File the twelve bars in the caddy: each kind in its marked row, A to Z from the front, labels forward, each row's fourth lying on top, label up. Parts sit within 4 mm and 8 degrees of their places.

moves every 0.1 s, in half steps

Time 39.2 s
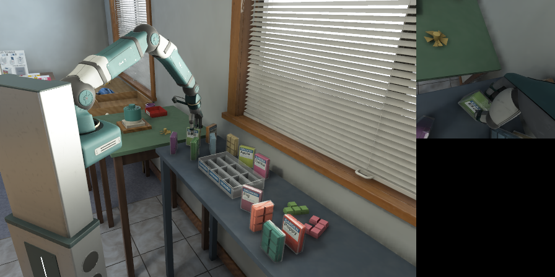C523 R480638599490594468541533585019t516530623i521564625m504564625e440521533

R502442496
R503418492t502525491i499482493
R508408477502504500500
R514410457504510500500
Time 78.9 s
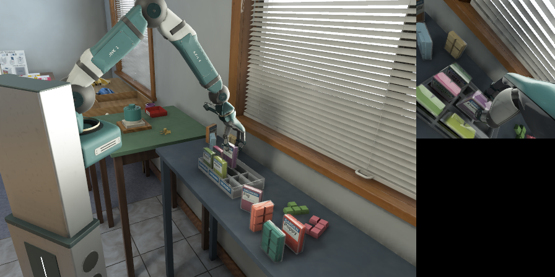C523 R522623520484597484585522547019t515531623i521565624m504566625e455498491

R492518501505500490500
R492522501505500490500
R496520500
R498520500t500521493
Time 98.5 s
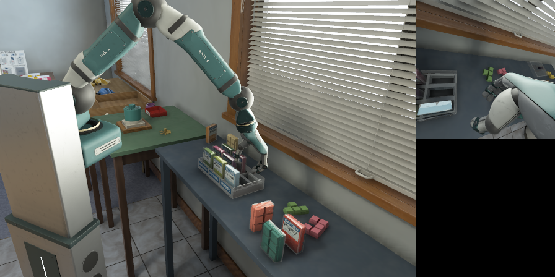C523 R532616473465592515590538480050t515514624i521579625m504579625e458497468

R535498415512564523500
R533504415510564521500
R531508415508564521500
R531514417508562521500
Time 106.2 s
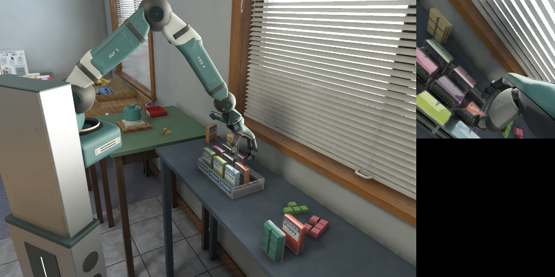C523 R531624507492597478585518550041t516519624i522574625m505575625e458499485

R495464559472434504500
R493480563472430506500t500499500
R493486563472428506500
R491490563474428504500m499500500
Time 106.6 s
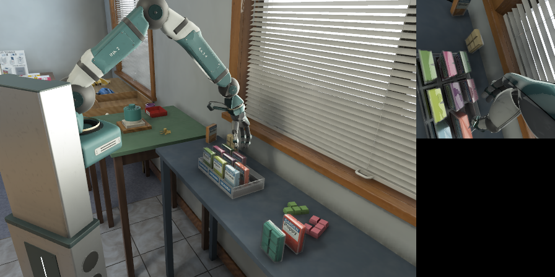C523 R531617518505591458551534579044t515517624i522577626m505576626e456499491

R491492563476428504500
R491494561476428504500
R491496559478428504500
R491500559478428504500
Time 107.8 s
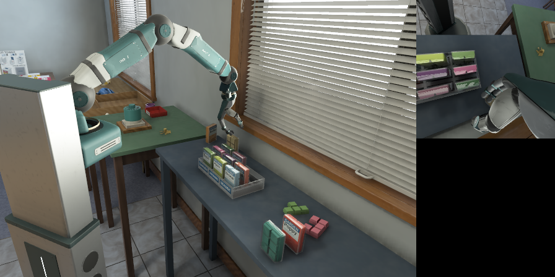C523 R528616556561577483429563531045t515517624i522577626m504576626e456514512

R497508554489426509500
R499510556491424511500
R499514556491426511500
R499518556493430513500
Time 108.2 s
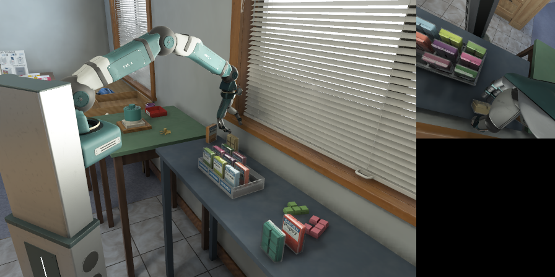C523 R527618569557582510420558483045t515517624i522577626m504576626e458524519

R500520550495436510500
R501524536497454508500
R500524522499472506500
R501516510500488502500
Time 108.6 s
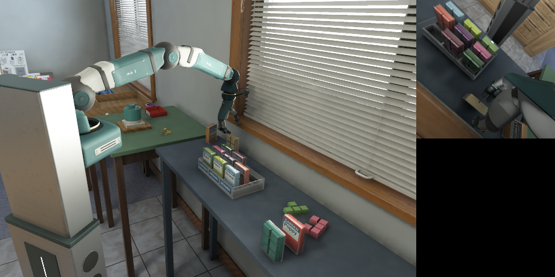C523 R527623577545586525427551455045t515517624i522577626m504576626e460536524

hold
hold
R500500498500500500500
R500504500
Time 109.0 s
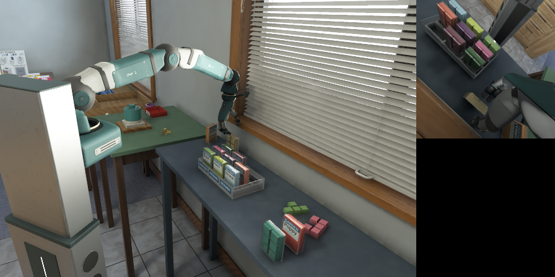C523 R527624578544586526428552453045t515517624i522577626m504576626e460537524

R500518500
R500536500
R502550500
R502556500t500505501i500494500m500494500
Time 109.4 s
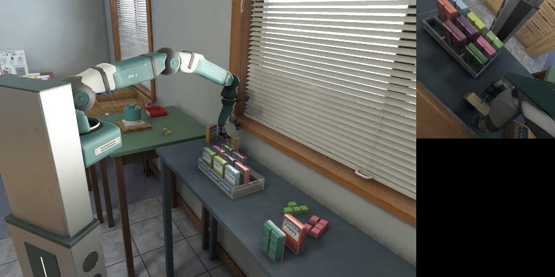C523 R527629578544586526428551453045t515517624i522577626m504576626e460541524

R500550500
R500538500t500505500i500493500
R500522500t500505500i500493500m500494500
R500508500t500506500i500493500m500494500
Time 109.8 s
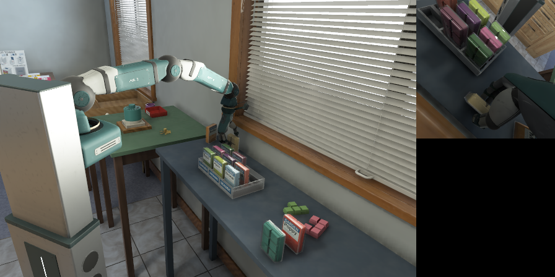C523 R527639578544586526428551453034t516522625i522570626m504571626e461547525

Ri500499500m500494500
Rt500506499i499495499m500498499
Rt501515496i499489497m501496498
Rt502524492i499482494m501493497
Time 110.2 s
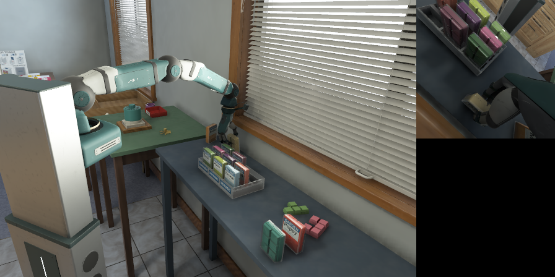C523 R527639578544586526428551453026t516526625i521566626m504567626e461547525

Rt502525491i499481493m501491496
Rt502525491i499480493m500489496
R500496500
R498480498500502500500
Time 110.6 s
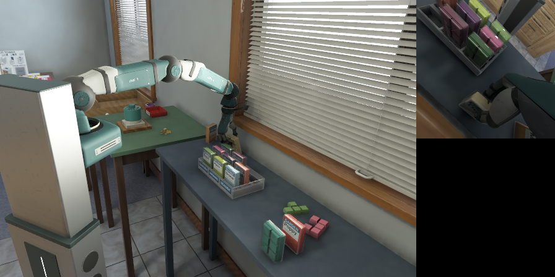C523 R527639578544586526428551453019t515530624i521564625m504564625e461547525

R497458492500506498500
R490436475502522496500
R482424455503540492500
R477418440503556490500
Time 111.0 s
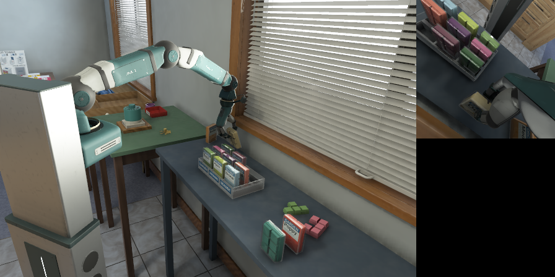C523 R525627573551584520424555466019t515529624i521564626m504564625e459531522

R476420432505564490500
R480432433505570492500
R486442435507572491500
R492456436507572493500
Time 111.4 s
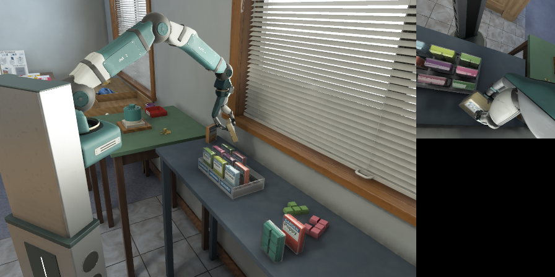C523 R522613558561579496421561508019t515529624i521564626m504564625e453510513

R499464440509572493500
R503476444509572493500
R507482447510572495500
R512488449512572495500
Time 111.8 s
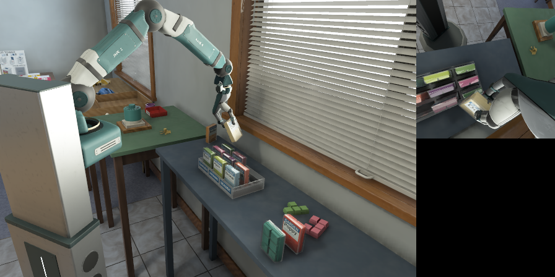C523 R522607545556577470440563550019t515529624i521564626m504564625e451501505

R514492449514572495500
R516494448514572495500
R516492448514572497500
R518492450516570497500
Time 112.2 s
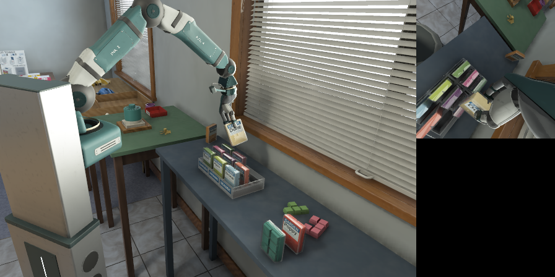C523 R524606535540579454471558576019t515529624i521564626m504564625e451498499

R520494450516570495500
R522496450518570494500
R524498452518570496500
R528498453520570496500
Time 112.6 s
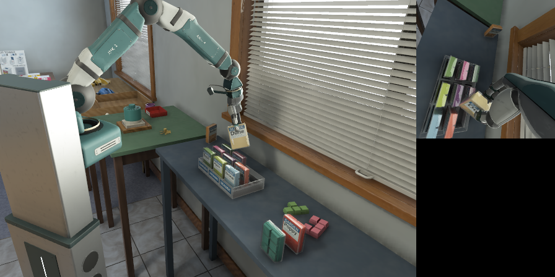C523 R527605524517584449516548586019t515529624i521564626m504564625e452496493

R534500453520570496500m500491497
R538504455522570496500
R543510458522570496500
R545518460524568494500
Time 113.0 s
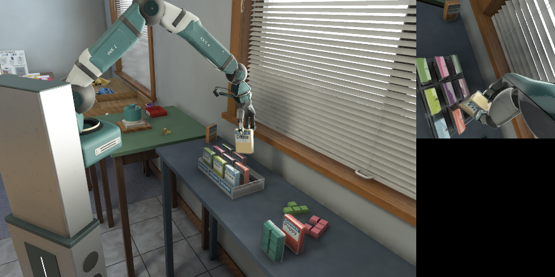C523 R534606515495591460559535573019t515529624i521564626m504564625e455497488

R545530462524562494500
R533554469518548496500
R520568480512530497500
R509564491506514497500
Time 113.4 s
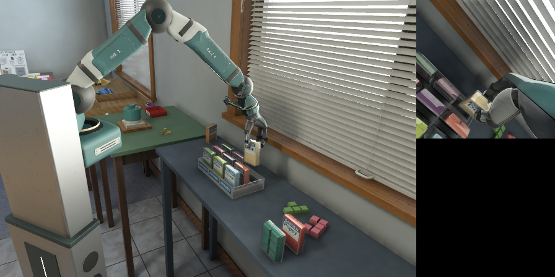C523 R541614509484596478584525548019t515529624i521564626m504564625e461502485

R502546496
R498524498
hold
hold
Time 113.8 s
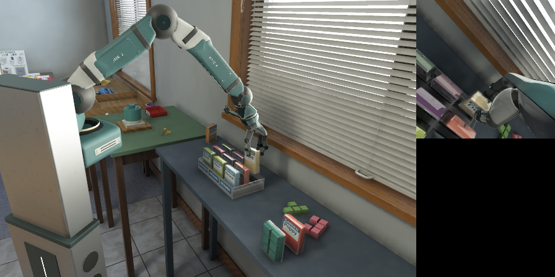C523 R542623508485597480586523545019t515529624i521564626m504564625e464506486

R500500500
R500502500
R500512502
R500524504500498498500
R500526502
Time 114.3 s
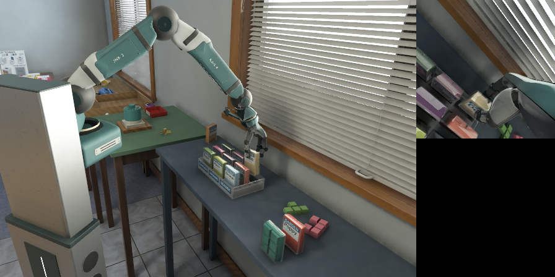C523 R542625509485597480586523545019t515529624i521564626m504564625e465507486

R500524500
R500522500
R500520500
R500520500
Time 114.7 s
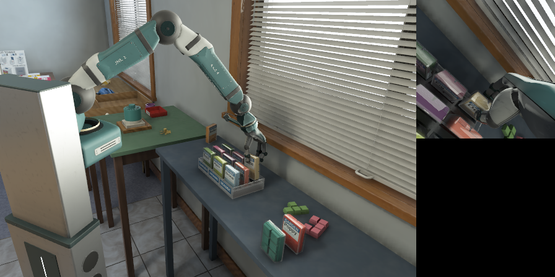C523 R542630509486597479586522546019t515529624i521564626m504564625e466510487

R498522500
R500524500
R500524500t501518494i500485495m501493498
R500516500t500506498i500495498m500498499
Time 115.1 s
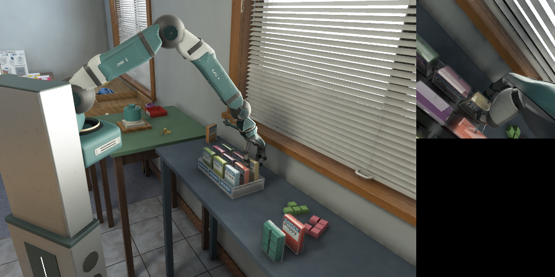C523 R542635509486597479586522546019t515529624i521564626m504564625e468513487

Rt500499500i500501500m500501500
R502498502t500497500i499503500m499503500
Rt500496500i499505500m500505500
R500500500t500494500i500508500m500506500
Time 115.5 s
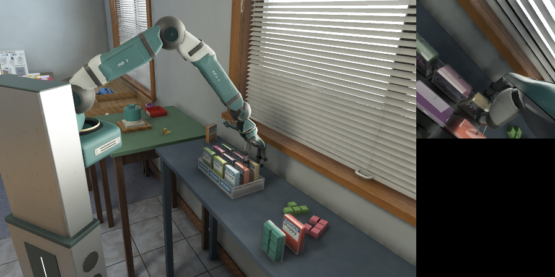C523 R542636509486597479586522546026t515526624i521567626m503567625e469514487

Ri500505500
Rt500498501
hold
R500490500m501500500
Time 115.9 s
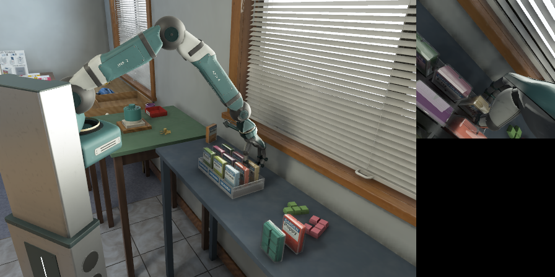C523 R542636509486597479586522546035t515522624i521572626m503572626e469514487

R502470496
R506452479498500502500t500495500i500504500m500504500
R512442453494500503500
R518442430492500505500
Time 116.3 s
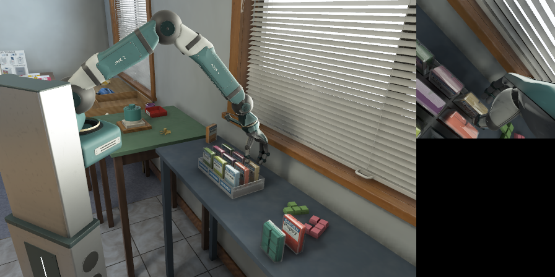C523 R543629506485596478586523545038t515521625i521573626m504574626e466509484

R523450414493500507500
R526462403491500507500
R527472397491500507500
R527480395493500507500
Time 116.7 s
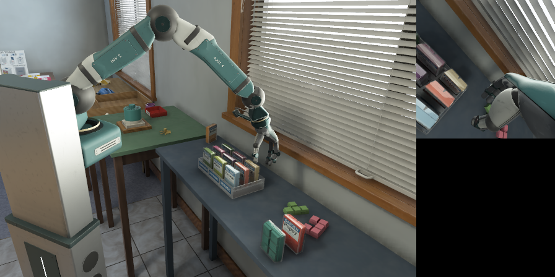C523 R548619485481594472585530544043t515517625i521576626m504576626e466506476

R527488393493498507500
R527492391493498509500
R529496391493498509500
R529500393495498506500
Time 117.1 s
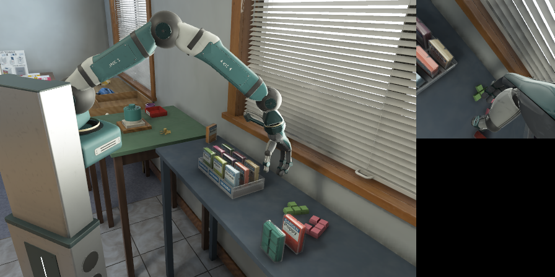C523 R554616463476591467582537543043t515517625i521576626m504576626e470511466

R527504391495498508500
R527508391495496508500
R527512393495496508500
R525516397497496506500
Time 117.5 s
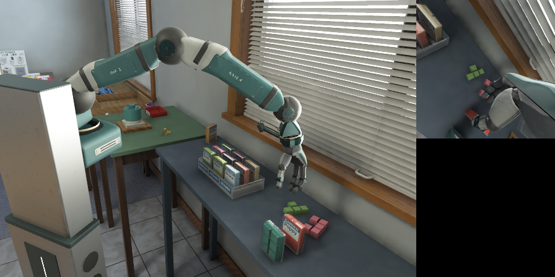C523 R560618441471588463579544543043t515517625i521576626m504576626e475521457

R524522406497496506500
R518526426498496504500
R512528453498498504500
R506520477
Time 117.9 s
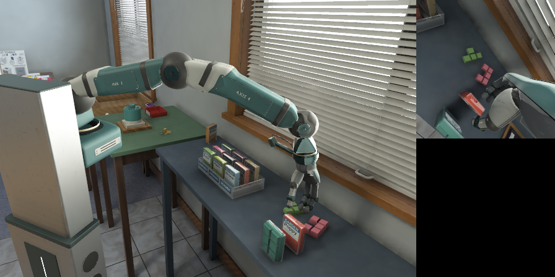C523 R564623425468586461576548544043t515517625i521576626m504576626e478536449

R501510492
hold
hold
hold
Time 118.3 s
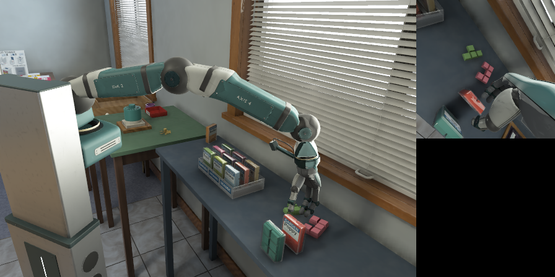C523 R564624424468586461576548544043t515517625i521576626m504576626e479538449

R498518500500498500500
R498536500
R498552498
R500556498500500498500t500507500i500494500m500494500
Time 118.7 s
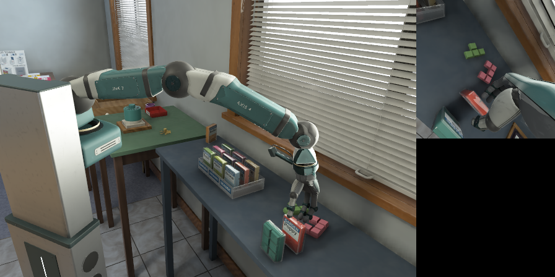C523 R564631424468586461575548544043t515517625i521576626m504576626e480541448

R500550500
R500538502t500507500i500494500m500494500
R498520502t500506500i500494500m500494500
R500506500t500505500i500497500m500494500
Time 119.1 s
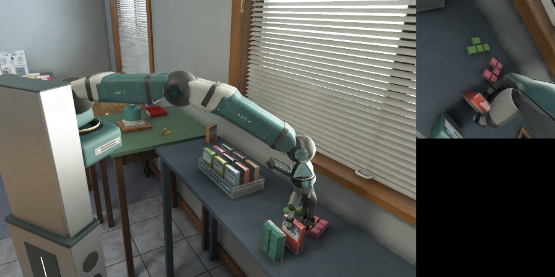C523 R564639424468586460576548544031t515524625i521570626m504570626e480546448

Rt500500499i500499500m500494500
Rt500505499i500495499m500498499
Rt501516496i500488497m501496498
Rt502527491i500482494m501493496
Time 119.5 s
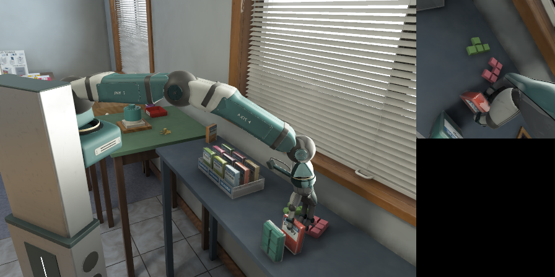C523 R564639424469586460576548544024t515527624i521567626m504566625e480546448

R498500500t503528489i499481493m501491496
Rt503526490i499481493m500490496
Rt503524491
R498498502
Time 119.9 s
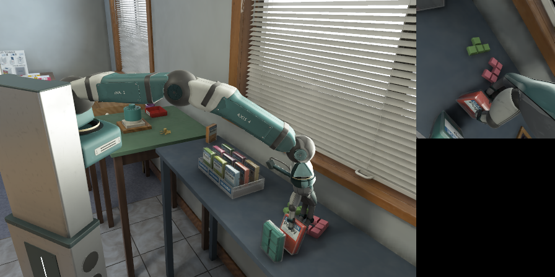C523 R563639424469586460576548544019t515531623i521565625m504565625e480546448

R493488511502504502500
R484476521504510504500
R469462539506520505500
R458454554507526509500
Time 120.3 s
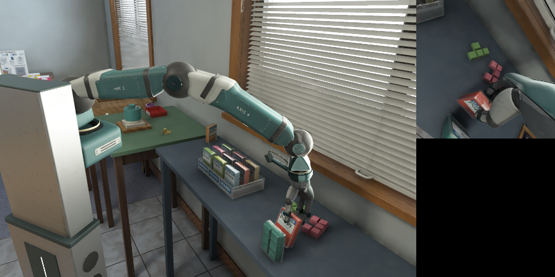C523 R561636427465586464577548541019t515531623i521565625m504565625e479538450

R453456564509530511500
R450466567507532511500
R448480569507534513500
R446492571507534513500
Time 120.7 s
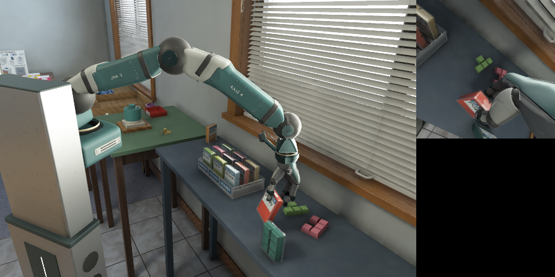C523 R549628443451585480581553524019t515531623i521565625m504565625e476525455

R446502571505534514500
R446508571503534514500
R450518567503532514500
R455528558501526512500
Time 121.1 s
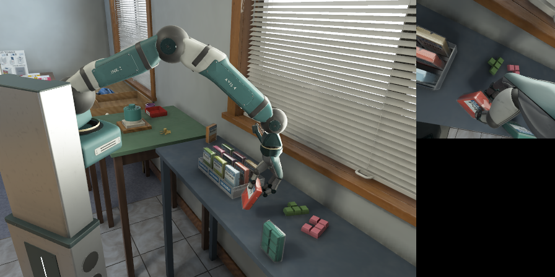C523 R537629458440580495580560506019t515531623i521565625m504565625e474519461

R469532539501516508500
R484528519500510504500
R495518506
R498506502
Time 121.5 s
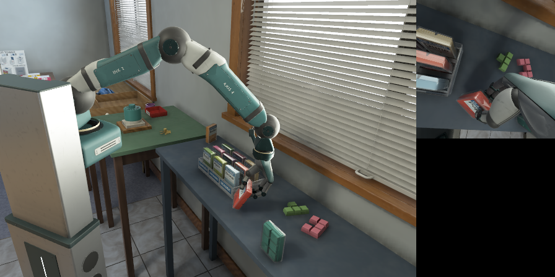C523 R533635464437578501578563499019t515531623i521565625m504565625e475520464

hold
hold
R500508500500498500500
R500516500
